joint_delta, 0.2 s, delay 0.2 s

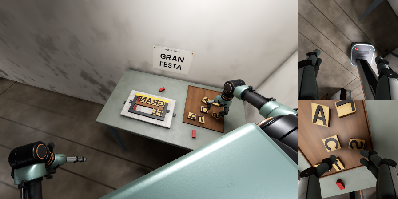R joints -14 59 77 62 -70 136, 340 -595 947, 0 1 -100, -84 -54 0, 57, tips 0 -38 146, 12 37 147, -12 37 147. L joints -8 12 118 13 -109 96, 362 279 1002, 0 0 -100, 0 -100 0, 126, tips 0 75 145, 12 -74 147, -12 -74 147. Torso joints 924. Base. Camera 118 -32 1676, 53 -24 -81, -41 -91 0

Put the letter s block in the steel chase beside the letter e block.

R521480409505525514501t500500500 B500500500
